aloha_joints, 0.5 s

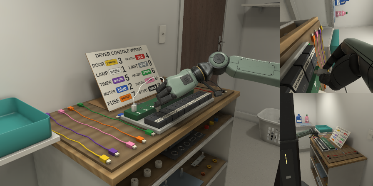R joints 71 0 98 40 -46 -102, 355 -508 950, 12 -74 -66, 99 4 13, 3, tips 20 41 148, 21 71 149, 8 54 76, -14 52 67. Torso joints 786. Base. Camera 1026 -36 1267, -72 -61 -32, -65 76 0
[1.234, -0.008, 1.709, 0.706, -0.799, -1.775, 0.02, 0.020, 0.041, 0.148, 0.021, 0.071, 0.149, 0.008, 0.054, 0.076, -0.014, 0.052, 0.067, 0.786, 0.000, 0.000, 0.000]

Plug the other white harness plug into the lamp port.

[1.234, -0.007, 1.709, 0.698, -0.805, -1.767, 0.00, 0.025, 0.073, 0.135, 0.027, 0.041, 0.136, 0.008, 0.054, 0.076, -0.014, 0.052, 0.067, 0.786, 0.000, 0.000, 0.000]
